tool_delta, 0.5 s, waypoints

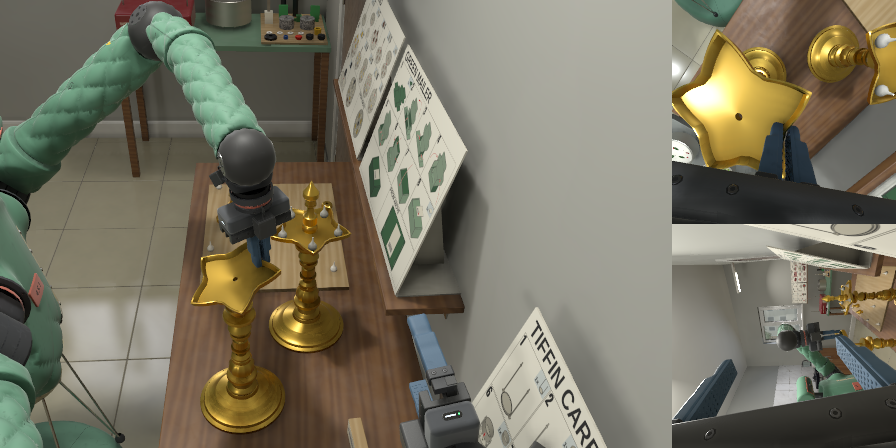R 123 553 498, -20 -7 98, 14 98 10, 110. L -92 734 884, 8 100 5, 83 -10 55, 5. Camera 1087, 3 59 80, 100 -5 0

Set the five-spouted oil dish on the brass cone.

R501500501500500500500 L500505529525500500495
